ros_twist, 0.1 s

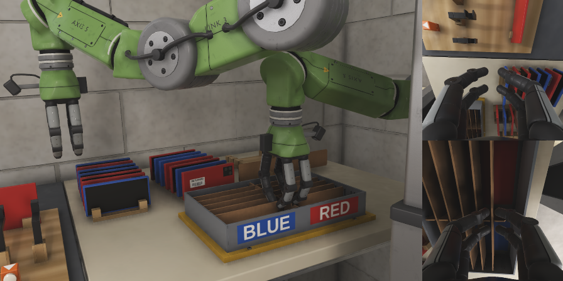R 209 8 58, 5 -2 -100, -98 20 -5, 8, tips 18 -12 146, 18 12 146, -18 12 146, -18 -12 146. L 470 332 175, 0 0 -100, 98 -21 0, 16, tips 18 16 147, 18 -16 146, -18 -16 146, -18 16 146. Base. Camera -255 531 317, 78 -59 -20, -61 -79 -4

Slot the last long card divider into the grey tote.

right_twist: {linear: {x: -0.001, y: 0.002, z: 0.078}, angular: {x: 0.00, y: 0.00, z: 0.00}}
right_gripper: {position: 0.009}
right_thumb: {thumb_x: 0.000, thumb_y: 0.000, thumb_z: 0.000}
right_index: {index_x: 0.000, index_y: 0.000, index_z: 0.000}
right_middle: {middle_x: 0.000, middle_y: 0.000, middle_z: 0.000}
right_ring: {ring_x: 0.000, ring_y: 0.000, ring_z: 0.000}
left_twist: {linear: {x: 0.000, y: 0.000, z: 0.000}, angular: {x: 0.00, y: 0.00, z: 0.00}}
left_gripper: {position: 0.016}
left_thumb: {thumb_x: 0.000, thumb_y: 0.000, thumb_z: 0.000}
left_index: {index_x: 0.000, index_y: 0.000, index_z: 0.000}
left_middle: {middle_x: 0.000, middle_y: 0.000, middle_z: 0.000}
left_ring: {ring_x: 0.000, ring_y: 0.000, ring_z: 0.000}
cmd_vel: {linear: {x: 0.000, y: 0.000}, angular: {z: 0.00}}
